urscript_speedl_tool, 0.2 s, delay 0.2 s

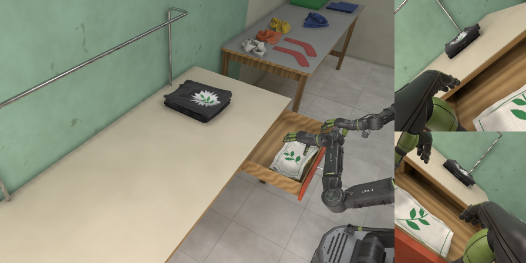R 752 1107 1351, -33 93 18, -81 -38 44, 86, tips 15 -3 124, 21 97 125, 4 100 125, -13 101 121, -28 96 106. L 538 1102 1250, -27 94 21, 74 34 -58, 96, tips 15 12 123, 21 -104 125, 4 -107 125, -13 -107 121, -28 -104 102. Base. Camera 1968, 2 63 77, 100 -3 0

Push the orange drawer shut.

speedl(in_tool([-0.030, -0.018, 0.028, -0.22, -0.05, 0.06]), a=5) # right
rq_move(72) # right
set_thumb([-0.002, 0.021, 0.000]) # right
set_index([0.000, -0.022, 0.001]) # right
set_middle([0.000, -0.021, 0.001]) # right
set_ring([0.000, -0.017, 0.000]) # right
set_little([0.000, -0.045, 0.011]) # right
speedl(in_tool([0.000, 0.000, 0.000, 0.00, 0.00, 0.00]), a=5) # left
rq_move(0) # left
set_thumb([0.000, 0.000, 0.000]) # left
set_index([0.000, 0.000, 0.000]) # left
set_middle([0.000, 0.000, 0.000]) # left
set_ring([0.000, 0.000, 0.000]) # left
set_little([0.000, 0.000, 0.000]) # left
set_base([0.000, 0.000, 0.00])
